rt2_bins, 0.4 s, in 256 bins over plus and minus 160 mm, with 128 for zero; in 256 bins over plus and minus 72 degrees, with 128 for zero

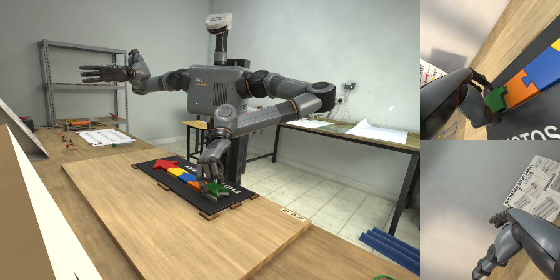R 514 -283 1214, 89 46 -2, 46 -88 -14, 96, tips 17 -13 122, 29 106 124, 6 107 125, -18 107 121. L 574 240 909, 13 32 -94, -98 19 -6, 29, tips 18 -13 123, 26 -73 125, 6 -45 63, -14 -43 57. Base. Camera 1140 483 1209, -88 -41 -26, -44 90 6

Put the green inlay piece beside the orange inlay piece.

0 128 128 128 128 128 128 0 128 128 128 128 128 128 128 128 128 128 128 128 128 127 121 128 128 128 218 127 127 129 128 128 128 128 128 128 128 128 128 128 128 128
